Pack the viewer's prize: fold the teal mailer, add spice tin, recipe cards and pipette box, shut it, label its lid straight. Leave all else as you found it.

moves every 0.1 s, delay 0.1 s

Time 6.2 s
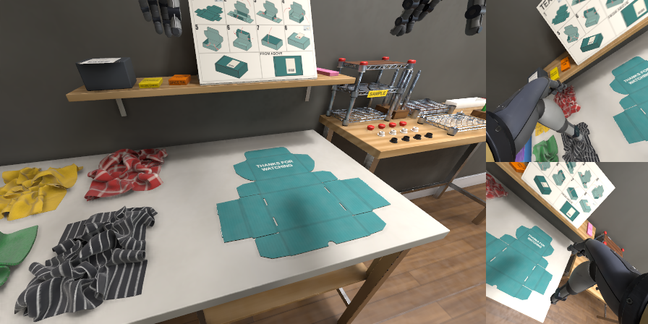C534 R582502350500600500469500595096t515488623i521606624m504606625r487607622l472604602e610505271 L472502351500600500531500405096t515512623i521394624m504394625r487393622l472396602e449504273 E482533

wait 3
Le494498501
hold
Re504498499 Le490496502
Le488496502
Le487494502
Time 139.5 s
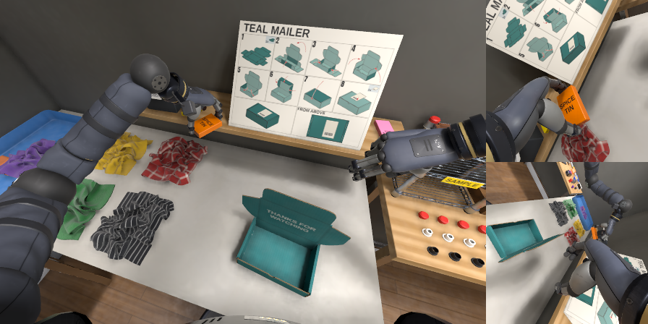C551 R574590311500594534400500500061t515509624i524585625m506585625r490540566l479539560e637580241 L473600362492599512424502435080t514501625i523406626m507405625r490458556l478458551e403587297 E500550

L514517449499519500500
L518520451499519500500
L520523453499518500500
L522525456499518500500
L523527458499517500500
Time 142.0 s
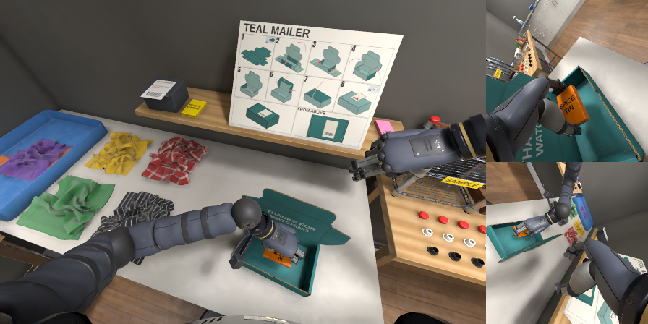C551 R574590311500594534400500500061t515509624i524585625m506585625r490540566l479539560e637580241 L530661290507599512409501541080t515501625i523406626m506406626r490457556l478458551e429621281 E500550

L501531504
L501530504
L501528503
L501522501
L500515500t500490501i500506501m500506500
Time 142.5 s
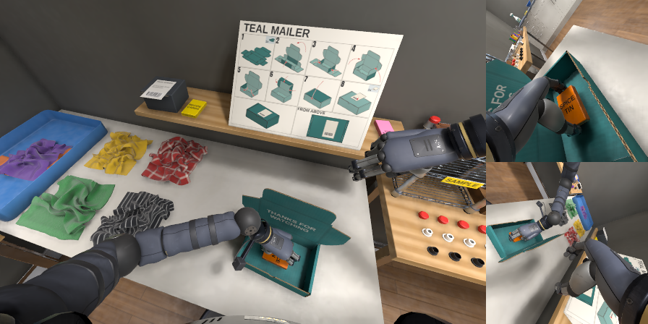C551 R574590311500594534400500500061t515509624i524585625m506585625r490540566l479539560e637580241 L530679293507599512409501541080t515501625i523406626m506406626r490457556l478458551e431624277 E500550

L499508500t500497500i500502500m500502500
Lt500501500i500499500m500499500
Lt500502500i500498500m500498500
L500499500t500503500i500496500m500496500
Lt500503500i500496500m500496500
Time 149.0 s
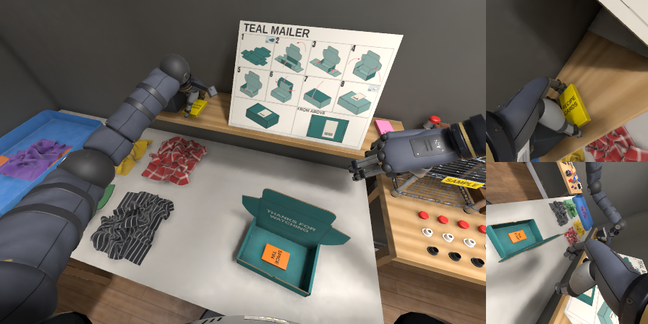C551 R574590311500594534400500500061t515509624i524585625m506585625r490540566l479539560e637580241 L456609402471595512467502406088t515505625i523402626m506402626r490460565l479461559e422584308 E500550

Lr500500497l501500497
Lt501487501m500508500r500500497
Ll500500498
Lr500500497l500500498
hold
L501499499r500500497l500499498
L504492492500501500500
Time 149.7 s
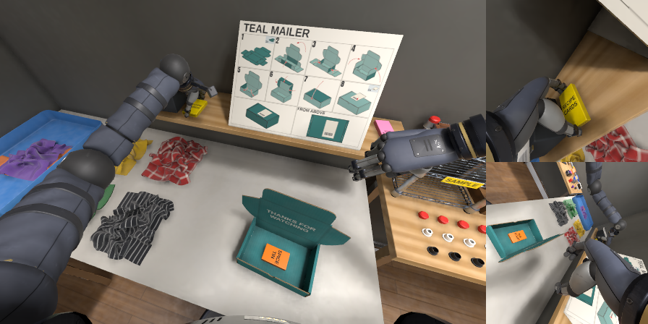C551 R574590311500594534400500500061t515509624i524585625m506585625r490540566l479539560e637580241 L456609402471595512467502406086t515503625i523402626m506402625r491460559l479461554e422584308 E500550

L509484483500503500500
L514483468500507500500r499499499l500499499
L519488455500511500500e478509488
L519494450500515500500
L518497449499518500500r500499499l500499499
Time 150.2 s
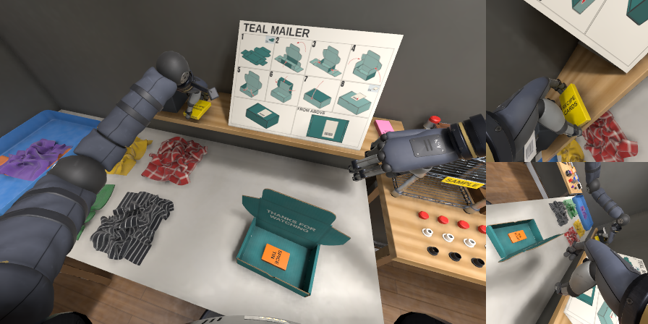C551 R574590311500594534400500500061t515509624i524585625m506585625r490540566l479539560e637580241 L462603390473595516458503409086t515503625i524402626m506403625r490459557l479459552e416586304 E500550

L518501449499519500500
L518504449499520500500
L518507449499520500500t500486502r500498499
L518509449499520500500
L519512449499520500500
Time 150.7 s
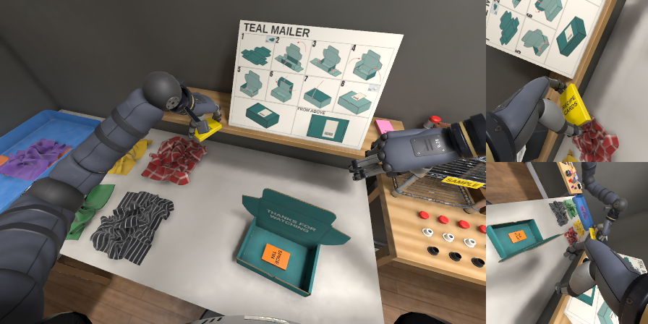C551 R574589311500594534400500500061t515509624i524585625m506585625r490540566l479539560e637580241 L472604363479595524430503429086t515503625i524402626m506403625r490458556l478458551e405593295 E500550

L520515450499520499500
L520517451499519499500
L520519452500519500500
L520521453500520500500
L521523454499520500500
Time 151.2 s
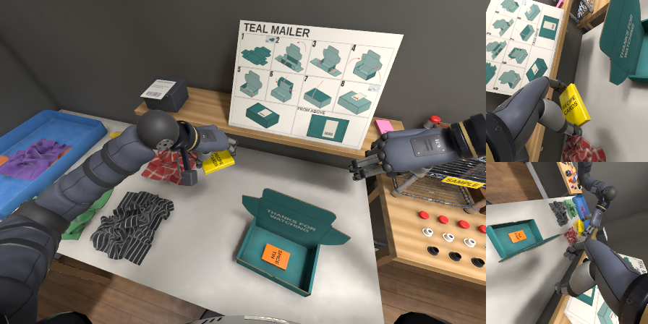C551 R574589311500594534400500500061t515509624i524585625m506585625r490540566l479539560e637580241 L483612337489595530409503458086t515503625i524402626m506403625r490457556l478458551e399599286 E500550

L522524456499519500500
L523526458499519500500
L524528461500520500500
L525529463500520500500
L526530465500519499500
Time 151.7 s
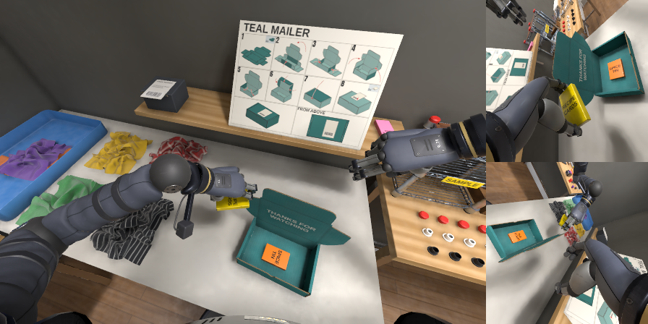C551 R574589311500594534400500500061t515509624i524585625m506585625r490540566l479539560e637580241 L496625314500595531400502493086t515503625i524402626m506403625r490457556l478458551e400606280 E500550

L527531468499519499500
L529533471499519500500
L531534474500519500500
L533535478500517500500
L536536481500515500500
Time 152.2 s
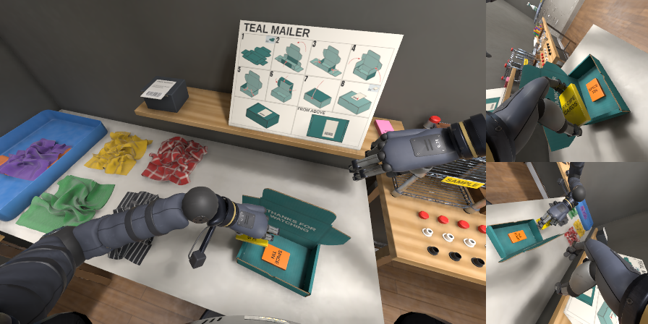C551 R574589311500594534400500500061t515509624i524585625m506585625r490540566l479539560e637580241 L511643298511595529404502529086t515503625i524402626m506403625r490457556l478458551e408614278 E500550

L539536485500509500500
L537534489
L523521493
L508507498
hold
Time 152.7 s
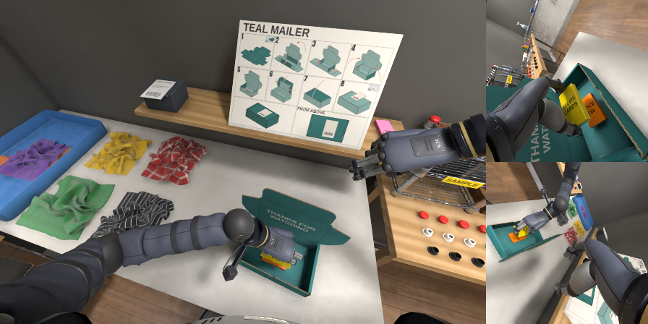C551 R573590311500594534400500500061t515509624i524585625m506585625r490540566l479539560e636580241 L529660290514595527409502542086t515503625i524402626m506403625r490457556l478458551e423622278 E500550

hold
hold
Lt499487501
R509501509 L501508501
R522503525500501501500 L501522503
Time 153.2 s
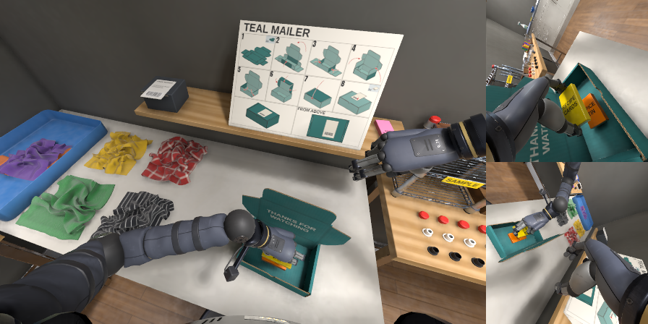C551 R574589311500594534400500500061t515509624i524585625m506585625r490540566l479539560e637580241 L529660290515595527409502542086t515503625i524402626m506403625r490457556l478458551e424622278 E500550

R533505537499503501500 L502532505
R537506541499503501500 L502535506
R537506542500503501500 L502531504
R537505541500503501500 L501522501
R536505540500503500500 L500513500t500493501i500503500m500504500
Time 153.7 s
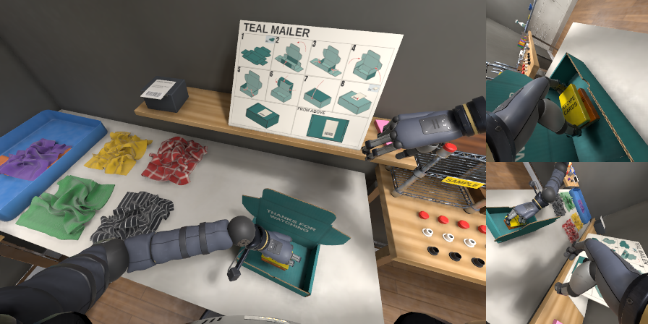C551 R590592329499594533400498504061t515509624i524585625m506585625r490540566l479539560e637577247 L530675292515595527409502542086t514503625i524403626m506403625r490457556l478458551e425624275 E500550

R536505540499503500500 Lt500499500i500500501m500500501
R535505541499504501500 L499492499t500501500i500498500m500498500
R535505541500504501500 L498476497t500503500i500498500m500497500
R535506541500503500500 L498464496t500504500i500497500m500496500
R535506542500502500500 L497461495t500504499i500496499m500495499r500501502l500501501
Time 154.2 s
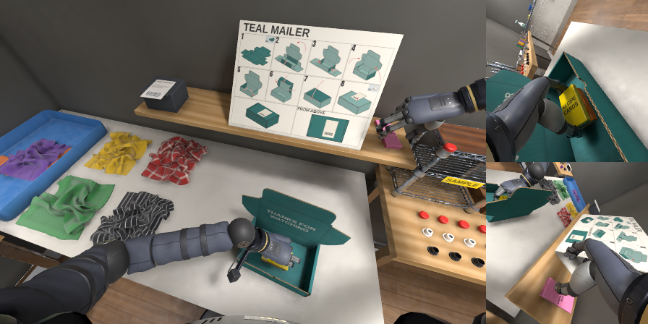C551 R609595351499595532401495510061t515509624i524585625m506585625r490540566l479539560e630581266 L530674292515595527409502542090t514506624i524401626m507401626r490457556l478458551e425624275 E500550

R526504533 L492464499498499498500t501495500i500505500m500507500r500503510l501503509
R512502516 L481470508494497494500i500511500m500511499
L475475513490495491500t501494500i500505500m500510500
L475479514488494489500t500495500i500504500
L478481514488494489500t500498500i500501500
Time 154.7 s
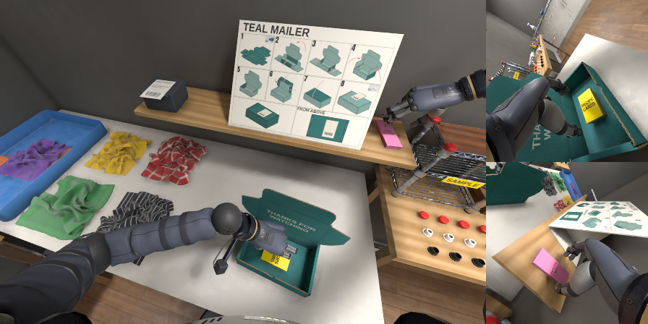C551 R620597364499595531401495511061t515509624i524585625m506585625r490540566l479539560e623577280 L523656293521596521408512537080t515502624i524407626m507407625r490460565l479462560e415619276 E500550

L480482515488494489500t500493501i500505500m500504500r500500499l500499499
L481482516488494489500t500497500i500500499m500501500r500500501
L480482516488494489500t500492500i500502500m500503500r500500499
L480481516488494489500t500501500i500499500m500498500r500500501l500500501
L480481516488495489500
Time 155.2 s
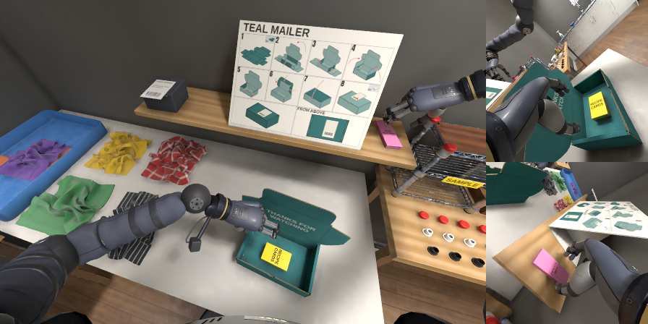C551 R620597364499595531401495511061t515509624i524585625m506585625r490540566l479539560e623577279 L513646301539592503410538521071t515495625i524409625m507410625r490460566l479461559e402613273 E500550

L480482517488495489500
L481482518488494489500
L482482519487494489500
L482482519487494489500
L482482518488494489500
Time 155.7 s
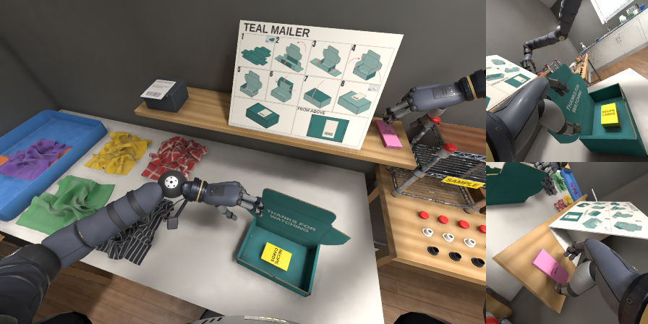C551 R620597364499595532401495511061t515509624i524585625m506585625r490540566l479539560e624577280 L503635310558581489419558501074t515498625i524409625m507409625r490460566l479461560e396612268 E500550

L482482518488494489500
L481480522489495490500
L479476526492496492500
L483479523495497495500
L491490512
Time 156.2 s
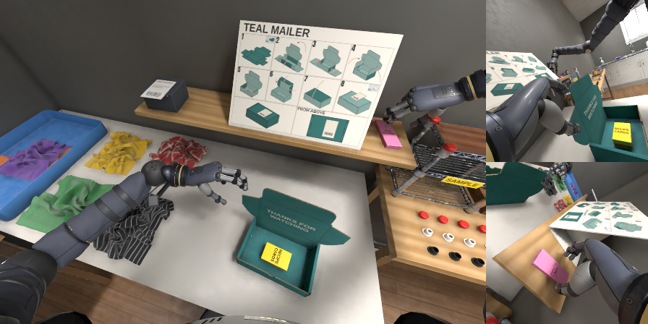C551 R620597364499595532401495511061t515509624i524585625m506585625r490540566l479539560e624577280 L493624321573565481432571481074t515498625i524409625m507409625r490460566l479461560e395612266 E500550

hold
L501500499500500500500
hold
hold
hold
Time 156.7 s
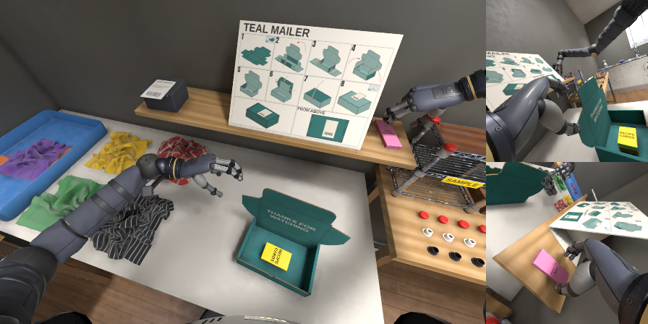C551 R620597364499595532401495511061t515509624i524585625m506585625r490540566l479539560e624577280 L491621324575564480433571479074t515498625i524409625m507409625r490460566l479461560e395611267 E500550

hold
R499499500
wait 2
R500500500
R499502500
R496510502500501500500
R494518504500502500500
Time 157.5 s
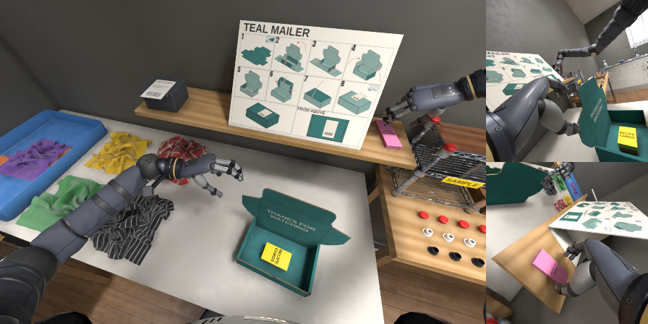C551 R620597364499595532401495511061t515509624i524585625m506585625r490540566l479539560e624577280 L491621324575564480433571479074t515498625i524409625m507409625r490460566l479461560e395611267 E500550

R495520505
R497518505
R499517504
R500515503
R500508502
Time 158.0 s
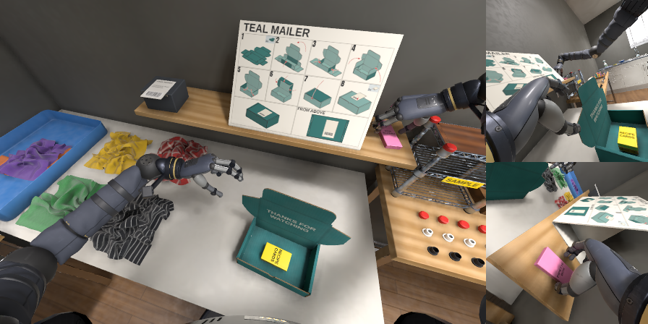C551 R618607366500595531401495513061t515509624i524585625m506585625r490540566l479539560e622581279 L491621324575564480433571479074t515498625i524409625m507409625r490460566l479461560e395611267 E500550

hold
R500501500
Rt500505500i500496500m500496500
Rt500513500i500488500m500488500
Ri500488500m500488500
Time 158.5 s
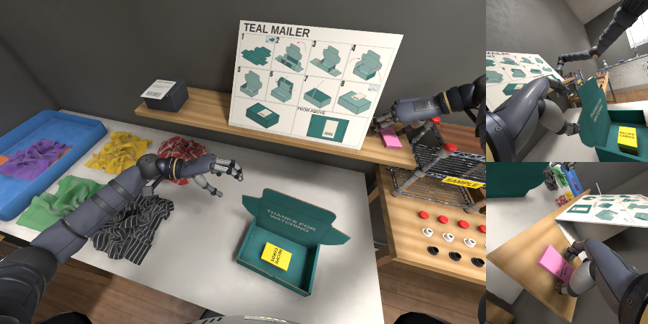C551 R618608367500595532401496513057t514510624i524583625m506583625r490540566l479539560e622582280 L491621324575564480433571479074t515498625i524409625m507409625r490460566l479461560e395611267 E500550

Rt501502500i500499500m500499500
Rt501505499i500498499m500499499r500500498l500500499
Rt501511498i500496499m500496498r500500497l500500497
Rt501514498i499492499m500493498l501500497
Rt501513498m500493499r500500497
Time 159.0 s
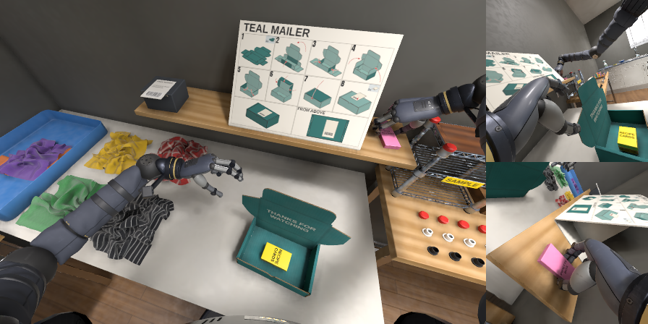C551 R618608367500595532401495513041t515520624i524576625m506576625r490540564l479539558e622582280 L491621324575564480433571479074t515498625i524409625m507409625r490460566l479461560e395612267 E500550

Ri499492499m500492499r500500497l501501497
Rt501513498
Rr500500497l500500498
R500499499r500500497l500500498
R499492493500503500500
R497482485500506500500
R492476479500511500500i500493499r500501498l500501498
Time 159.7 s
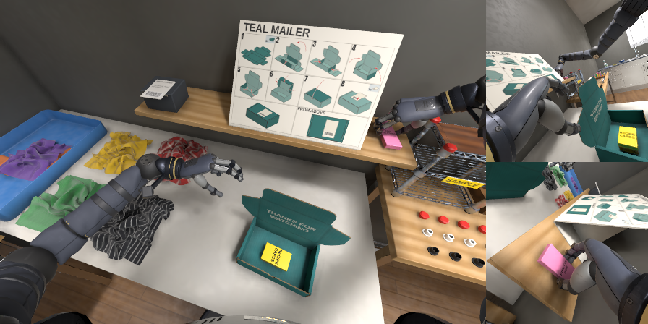C551 R617607365500595531401496515040t515520624i523575625m507575625r490540559l479540553e623582278 L491621324575564480433571479074t515498625i524409625m507409625r490460566l479461560e395611266 E500550

R486475476500516500500
R480474476500518500500
R476472477500518500500r499501499l500501499e517489468
R471469478500518501500
R469467478500518501500
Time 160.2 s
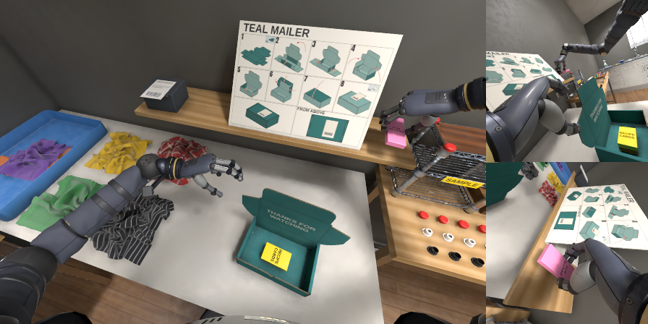C551 R608593353511595530410496544040t515520624i524574625m507574625r490541556l478541551e632581261 L491621324575564480433571479074t515498625i524409625m507409625r490460566l479461560e395612267 E500550

R466466477500518501500r500502499
R465465477500518501500
R464466477500518501500
R463467477500517501500
R461469478500517500500
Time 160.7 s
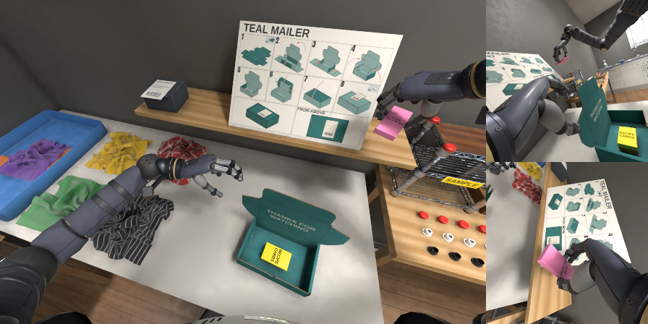C551 R590574340520595525430495571040t515520624i524574625m507574625r490543556l478542551e636573257 L491621324575564480433571479074t515498625i524409625m507409625r490460566l479461560e395612267 E500550

R459471478499517500500
R458474477499518501500e483486544
R457476476500518501500e482472542
R456480475500518501500e480462540
R456485475500518501500e476457540
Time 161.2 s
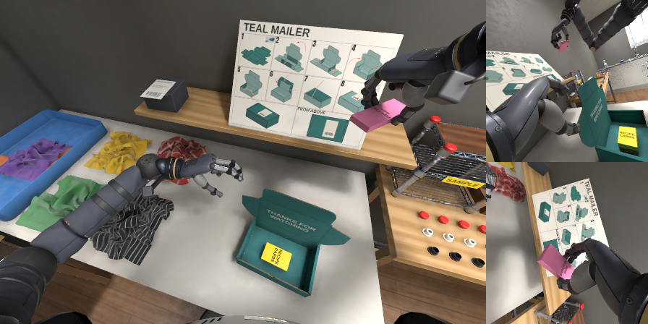C551 R569560327526595518456495590040t515520624i524574625m507574625r490543556l478542551e629565276 L491621324574564480433571479074t515498625i524409625m507409625r490460566l479461560e395611267 E500550

R457491476499518501500e475448532
R459498477499518500500e475438522
R461505477500519500500e471435516
R462514477500519501500e465440514
R465525478500518501500e460449514
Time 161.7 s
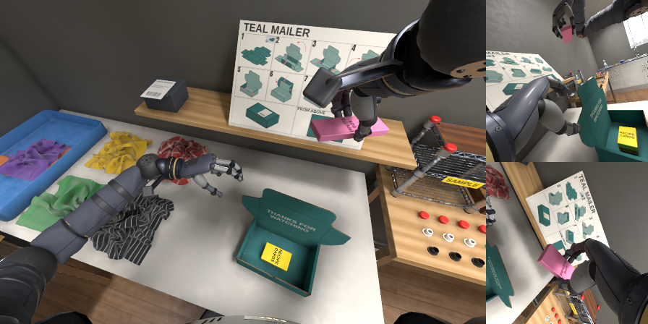C551 R547559314531595508488495599040t515520624i524574625m507574625r490543556l478542551e615537291 L491621324575564480433571479074t515498625i524409625m507409625r490460566l479461560e395612267 E500550

R469535479500518501500e455459515
R474542482500517501500e453466514
R478546485499515501500e451471511
R482548486499514501500e449475509
R485549487500513501500e445480508
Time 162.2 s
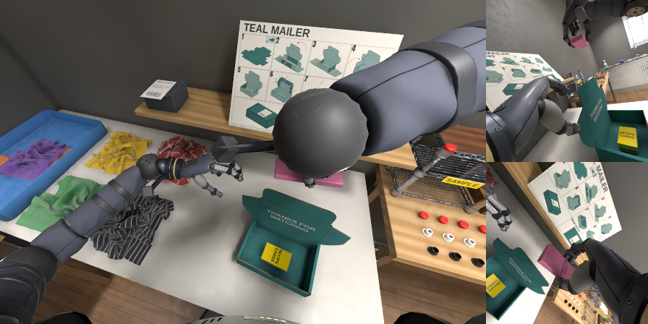C551 R532580304532595498518496598040t515520624i524574625m507574625r490543556l478542551e591515298 L491621324575564480433571479074t515498625i524409625m507409625r490460566l479461560e395611267 E500550

R489550489500511501500e447492510
R492552491500508500500e455512518
R495553492500507500500e461529522
R496553493500506501500e468542524
R496553493500505501500e473547522
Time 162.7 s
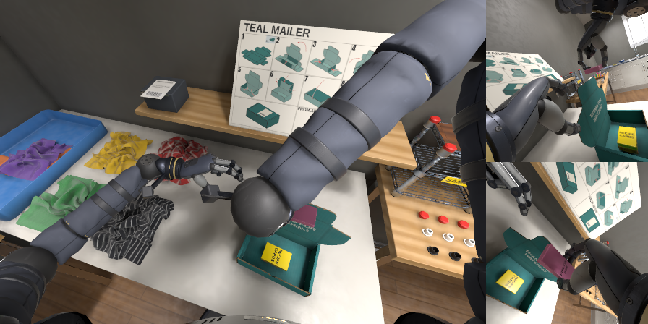C551 R528608298531595493535495594040t515520624i524574625m507574625r490543556l478542551e564516306 L492621324575564480433571479074t515498625i524409625m507409625r490460566l479461560e395611267 E500550

R497553493500504501500
R499553493
R501553494500501500500e487553511
R501553495e497562509
R502553496e509570505 Le500500499
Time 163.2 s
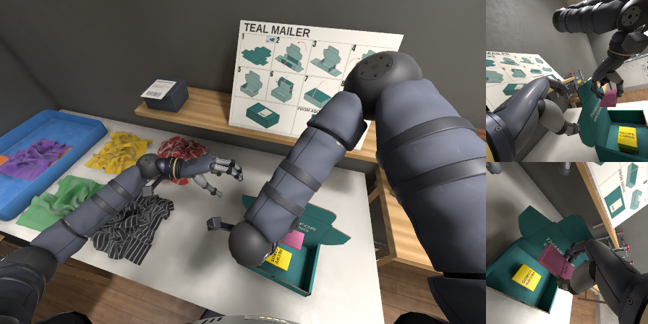C551 R527637295531595491540496592040t515520624i524574625m507574625r490543556l478542551e553542315 L492621324575564480433571479074t515498625i524409625m507409625r490460566l479461560e395612267 E500550

R502554496e516574498
R503551495e518568492
R502533496e512543492
R501512498
hold
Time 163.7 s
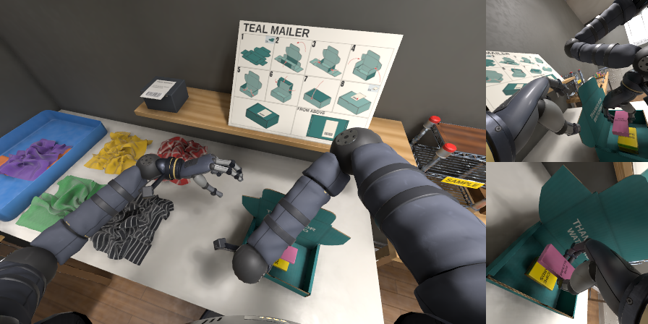C551 R527660293530595491540496592040t515520624i524574625m507574625r490543556l478542551e558575314 L491621324574564480433571479074t515498625i524409625m507409625r490460566l479461560e395612267 E500550

hold
R502512499e508517495
R506525498e516531490
R507529496e517535487
R506526497e514528488
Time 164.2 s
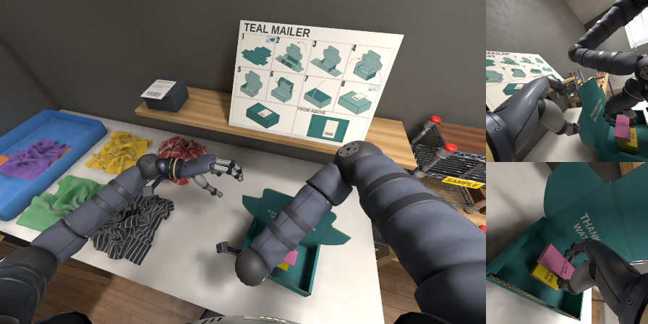C551 R529667292531595491540496592040t515520624i524574625m507574625r490543556l478542551e562582312 L492621324575564480433571479074t515498625i524409625m507409625r490460566l479461560e395612267 E500550

R503520498t502514497m499493498e510521490
R501514499t502510499i499495500m499495499e506515492
R500507500t500503500i500498500m500498500e503508496 L499500500
Rt499499500i500501500m501501500
R500500500t499498500i500502500m501502500
